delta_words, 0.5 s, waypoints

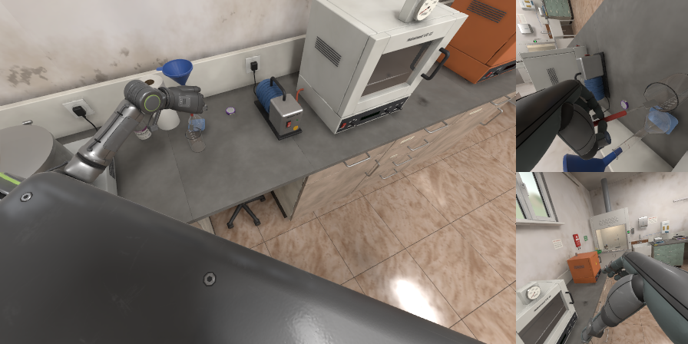R 602 149 299, -5 61 79, 92 -29 28, 114, tips 18 -13 147, 25 124 148, 5 125 149, -15 125 145, -33 123 122. L -255 548 665, -17 56 81, -97 -24 -4, 0, tips 21 -43 128, 23 -66 130, 7 -54 74, -12 -51 66, -26 -50 60. Camera 752, 0 85 53, 100 0 0

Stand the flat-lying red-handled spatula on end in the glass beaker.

R right 0 L left 1 down 46 near 2 tipnear 1 ccw 1 tipright 1t501495498i501505497m500501501r500500500l501500500
